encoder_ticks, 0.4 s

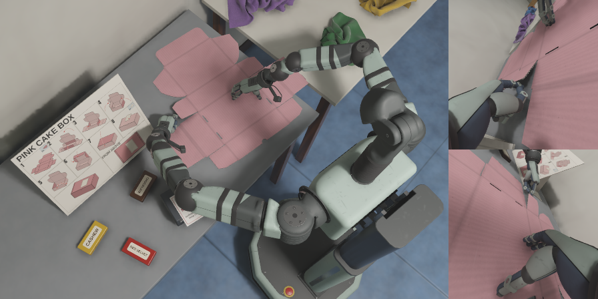R joints 88 29 68 83 27 1 -87, 567 -58 13, 3 3 -100, 62 79 4, 81, tips 13 -10 103, 18 89 104, 4 90 106, -11 90 102. L joints 83 39 63 57 13 -25 -97, 639 244 -1, 11 -12 -99, -69 70 -17, 0, tips 28 -65 79, 24 -92 102, 4 -34 54, -9 -31 49. Torso joints 696. Base. Camera -32 560 1585, 28 -25 -93, -62 -79 2
3050,2376,2817,2989,2358,2060,1053,81,13,-10,103,18,89,104,4,90,106,-11,90,102,2994,2496,2766,2701,2195,1764,940,0,28,-65,79,24,-92,102,4,-34,54,-9,-31,49,696,0,0,2048

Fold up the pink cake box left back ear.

3032,2369,2808,2971,2352,2053,1043,72,11,12,107,18,89,104,5,73,107,-11,90,102,3029,2504,2773,2744,2228,1787,950,0,28,-65,79,25,-93,102,4,-34,54,-8,-31,49,695,0,0,2048
